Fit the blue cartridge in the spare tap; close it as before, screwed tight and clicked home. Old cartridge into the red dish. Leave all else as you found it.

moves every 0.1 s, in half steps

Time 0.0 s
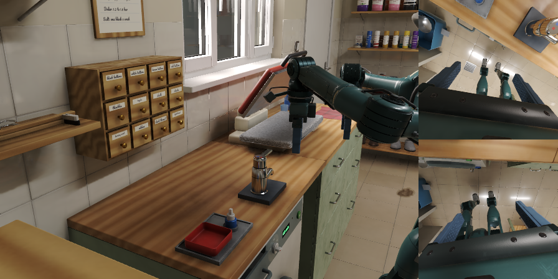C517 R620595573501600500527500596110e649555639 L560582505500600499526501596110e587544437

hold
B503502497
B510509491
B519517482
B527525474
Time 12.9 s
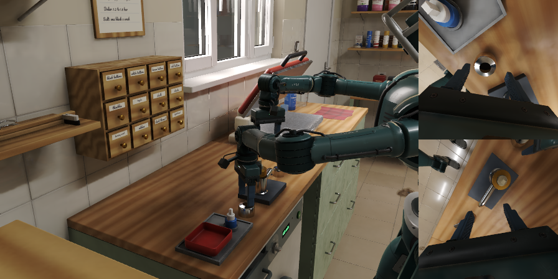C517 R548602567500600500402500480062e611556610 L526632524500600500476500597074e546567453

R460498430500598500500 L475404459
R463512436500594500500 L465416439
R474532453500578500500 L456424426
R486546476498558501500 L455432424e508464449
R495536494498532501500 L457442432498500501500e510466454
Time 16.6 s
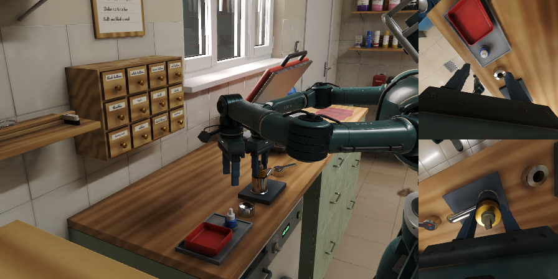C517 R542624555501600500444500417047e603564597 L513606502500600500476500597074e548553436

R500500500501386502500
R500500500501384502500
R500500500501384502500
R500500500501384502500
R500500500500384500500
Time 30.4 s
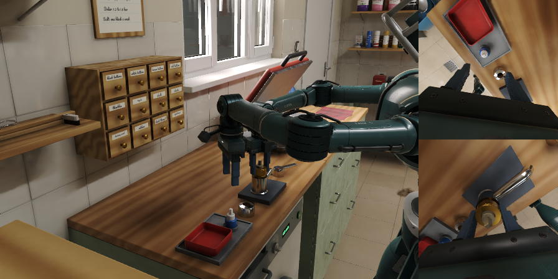C517 R542623555501600500580499559047e602562597 L513606502500600500476500597074e548553436

R500502500499384503500
R500502500499384503500
R500502500499382503500
R500502500498386501500
R500502500498392501500
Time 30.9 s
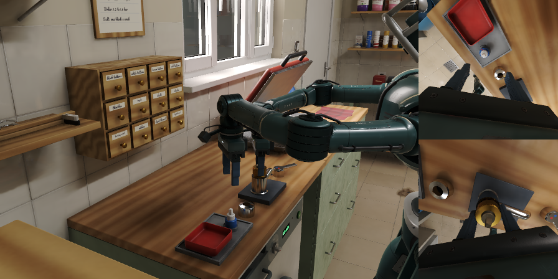C517 R542623555500600501500499600047e602562597 L513606502500600500476500597074e548553436

R500502500498406501500
R500502500498442501500
R500502500498478501511
R500500500
hold
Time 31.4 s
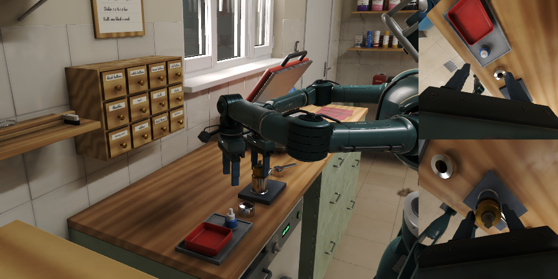C517 R542623555500600500457500590058e603562597 L513606502500600500476500597074e548553436

hold
hold
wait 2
R500500500500534500500
R500500500500570500500
R500500500500594500500
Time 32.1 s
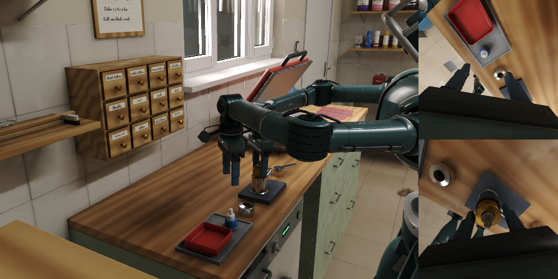C517 R542623555500600500472500596058e603562598 L513606502500600500476500597074e548553436

R500500500500602500500
R500500500499608498500
R500500500499608498500
R500500500500608500500
R500500500500608500500
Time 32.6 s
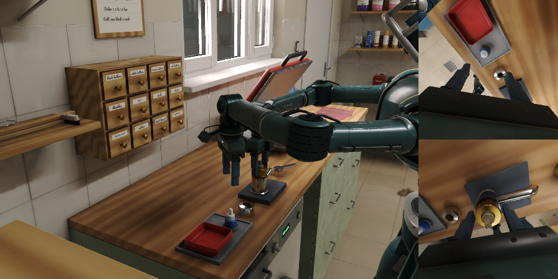C517 R542623555500600500568500574058e602562597 L513606502500600500476500597074e548553436

R500500500500608500500
R500500500500608500500
R500500500500606500500
R500500500498606501500
R500500500498608501500
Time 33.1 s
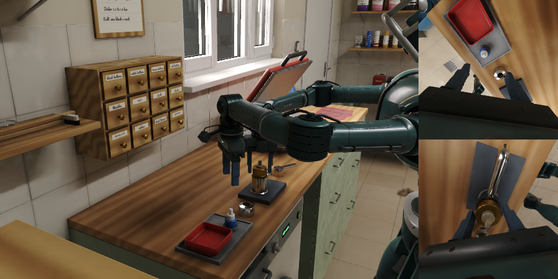C517 R542623555500600500599500487058e603563597 L513606502500600500476500597074e548553436

R500500500500610500500
R500500500499608498500
R500500500500608500500
R500500500500606500500
R500500500500608500500
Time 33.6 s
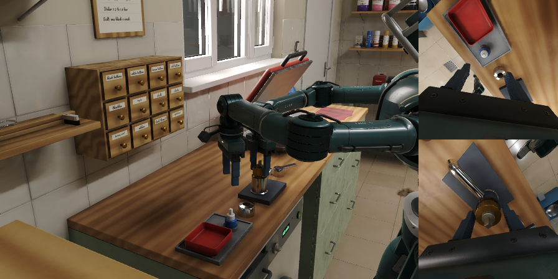C517 R542623555500600500553500415058e603563597 L513606502500600500476500597074e548553436

R500500500500608500500
R500500500500608500500
R500500500498608501500
R500500500498606501500
R500500500500598500500
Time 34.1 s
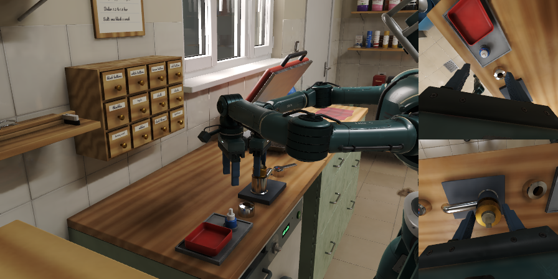C517 R542623555500600500460500408058e603564598 L513606502500600500476500597074e548553436

R500500500499586498500
R500500500499552498500
R500500500500520500500
R500500500
R500500500500500500460
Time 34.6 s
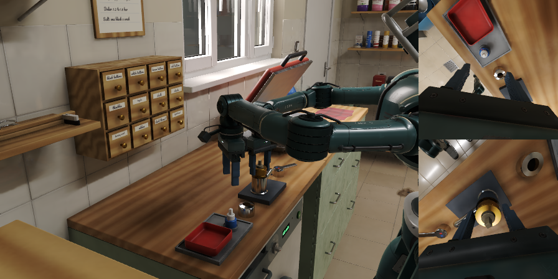C517 R542623555500600500421500439058e603564597 L513606502500600500476500597074e548553436

R500500500500500500460
R500500500500500500460
R500500500500500500490
R500500500500494500490
R500500500500466500490
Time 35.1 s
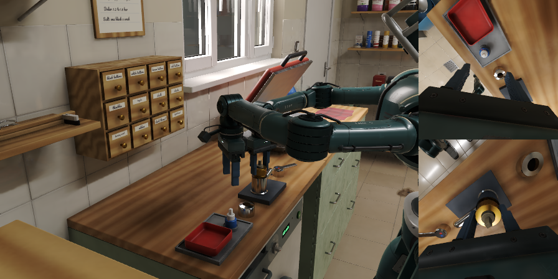C517 R542623555500600500421500438047e603564597 L513606502500600500476500597074e548553436

R500500500500434500500
R500500500500410500500
R500500500501400502500
R500500500501394502500
R500500500501392502500
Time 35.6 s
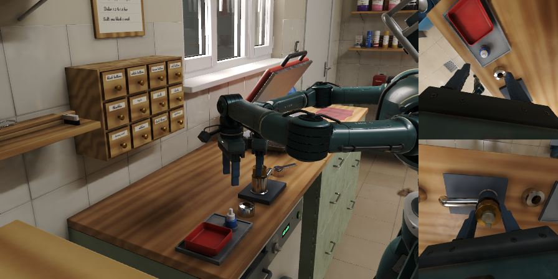C517 R542623555500600500487500401047e603564597 L513606502500600500476500597074e548553436

R500500500501394502500
R500500500501394502500
R500500500503394501500
R500502500503394501500
R500502500501394502500
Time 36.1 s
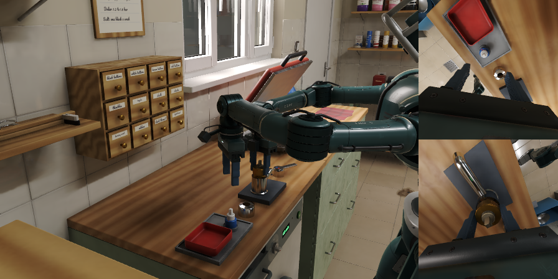C517 R542623555500600500573499432047e603563597 L513606502500600500476500597074e548553436

R500502500501394502500
R500502500501394502500
R500502500501394502500
R500502500501394502500
R500502500501394502500
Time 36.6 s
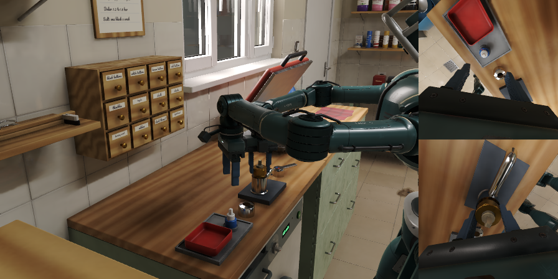C517 R542623555501600500599499511047e602563597 L513606502500600500476500597074e548553436

R500502500501402502500
R500500500499412503500
R500496500499432503500
R500492500499448503500
R500492500499438503500
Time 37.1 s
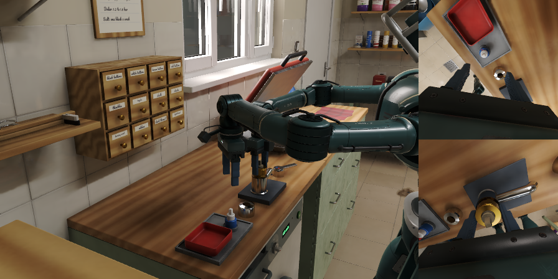C517 R542623555501600500565499576047e602562597 L513606502500600500476500597074e548553436

R500492500499418503500
R500492500499402503500
R500492500499394503500
R500492500498396501500
R500498500500408500500
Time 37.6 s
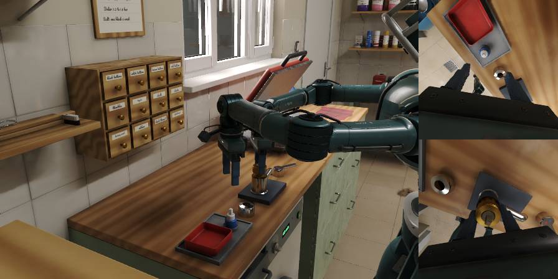C517 R542622555500600500481500598047e603561598 L513606502500600500476500597074e548553436

R500502500502444499500
R500500500502478499500
R500500500500496500500
R500500500
R500498500
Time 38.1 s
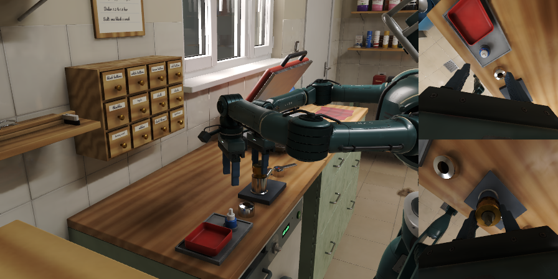C517 R542622555500600500457500590047e603561597 L513606502500600500476500597074e548553436

R500482500
R500462500
R500446500
R504436503 L502498504500502500460
R514426518500504500500 L513496525500510500460
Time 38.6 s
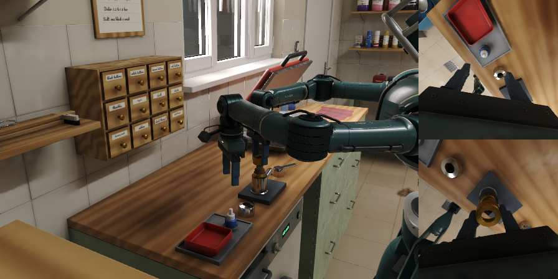C517 R542612555500600500457500590047e603556598 L513606502500600500476500597071e548553436

R525426541500508500500 L527492549500520500460
R539450568500512500500 L540490570500530500468
R550480585499516498500 L544488578500534500500
R556496593499518498500 L544488583500536500500
R556498593500518500500 L544488583500534500500
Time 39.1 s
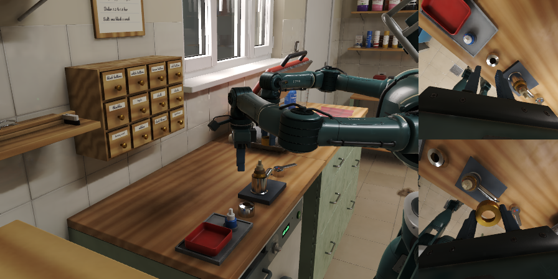C517 R552601572500600500468500595047e614551613 L522603519500600499502501600030e546552448

R556500593500518500500e570494563 L546490582502534499500
R556500593501520497500 L546490582502536499500
R554500594501520497500 L545490580501536502500
R553500592500518500500 L545492580501536502500
R548500581500516500500 L545498580500534500500
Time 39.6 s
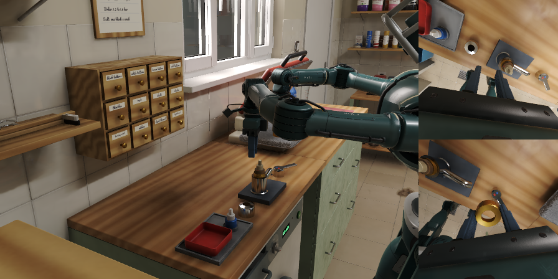C517 R567601596500600500485500599047e634552628 L534601540500600500533500594030e547551467

R540500565500512500500 L543506577500532500500
R523500537 L532522558500526500500
R508500512502502499500 L517532534502518499500
L507526514
hold
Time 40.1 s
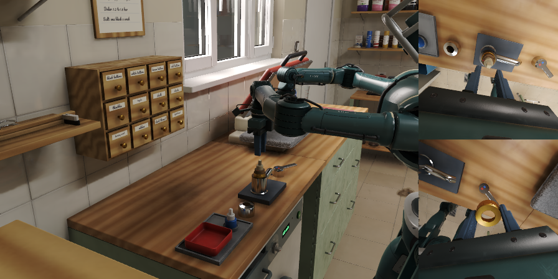C517 R572601605500600501491499600047e641552632 L541606553501600500551499586030e549553479

hold
hold
hold
L499520498501494502495
L499540498499490503500
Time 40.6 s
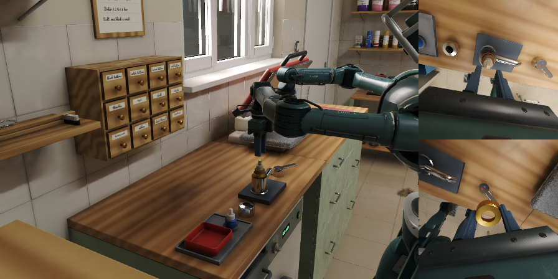C517 R572601605500600501491499600047e641552632 L541607553500600501550499587026e549554478

L499550498
L500540500
L500522500
L500508500
hold
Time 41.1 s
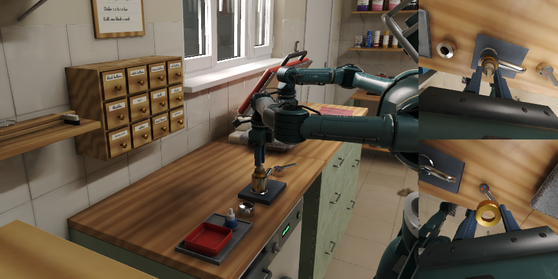C517 R572601605500600501491499600047e641552632 L541615553499600500547500588025e549558478

L500500500500498500475
hold
L500500500
hold
hold
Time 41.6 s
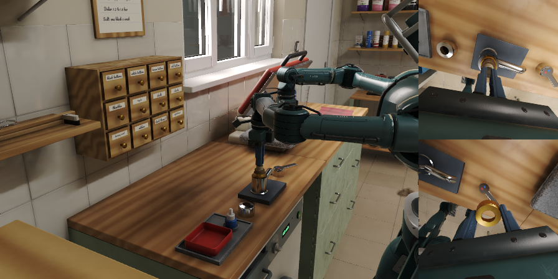C517 R572601605500600501491499600047e641552632 L541615553499600500547500588008e549558478

hold
L500498500
L500484500
L500466500
L499454498
L495450494
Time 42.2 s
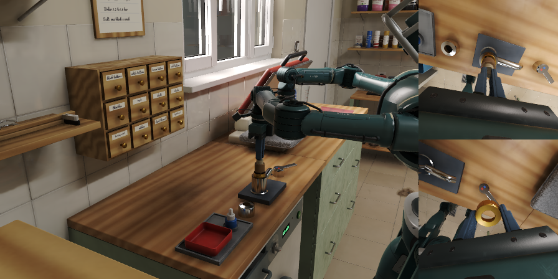C517 R572601605500600501491499600047e641552632 L541610553499600500547500588008e549555478

L476450474
L455456451
L440474430
L433492417500502500500
L436504409
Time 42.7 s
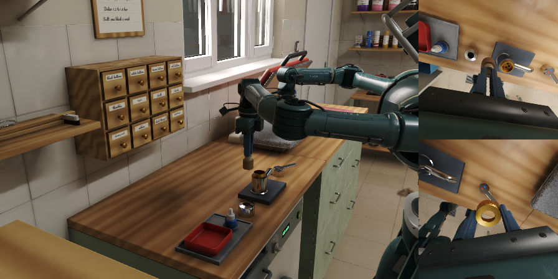C517 R572601605500600501491499600047e641552632 L527601537500600500547500588008e547551467

L440510405
L446512402
L448510401
L448510401
L448510401
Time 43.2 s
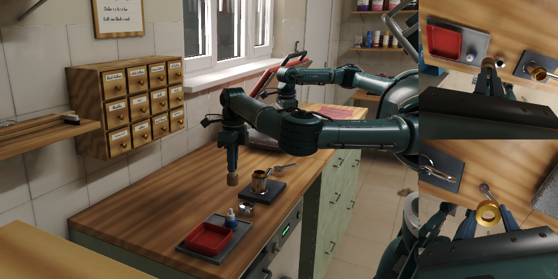C517 R572601605500600501491499600047e641552632 L513604512500600500547500588008e546554446

L447512404
L446510402
L448510401e515496445
L448514401e514498453
L450528411
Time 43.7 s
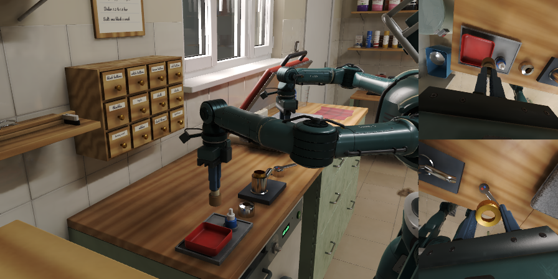C517 R572601605500600501491499600047e641552632 L500608486500600500547500588008e550554431

L459544424
L474560453
L490566480
L497546499
hold
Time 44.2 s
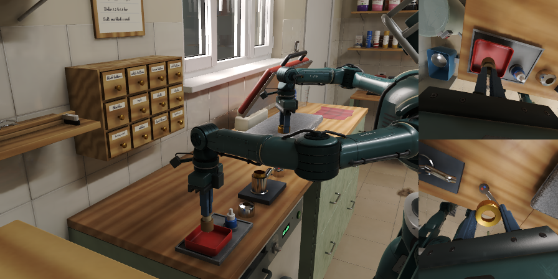C517 R572601605500600501491499600047e641552632 L495621478500600500548500588008e551560428

hold
L502498499
L500502500
L500520500
L500538500
